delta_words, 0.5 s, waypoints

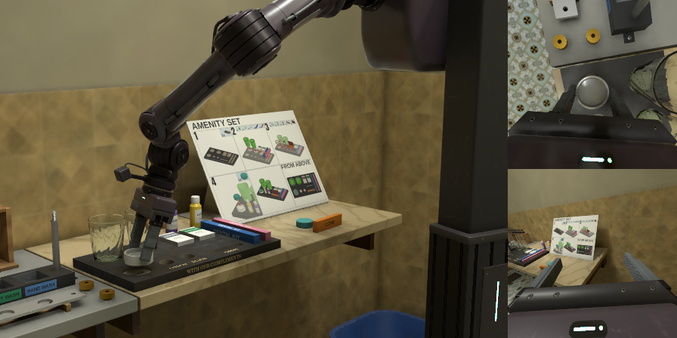R 590 250 1976, -95 7 29, 30 3 95, 110. L -230 430 1389, -28 95 -16, -51 0 86, 57. Base. Camera 1290, 0 18 98, 100 0 0

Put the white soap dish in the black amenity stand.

R right 0 tipaway 0 L left 3 down 4 near 4 ccw 1 close 10 B500500500
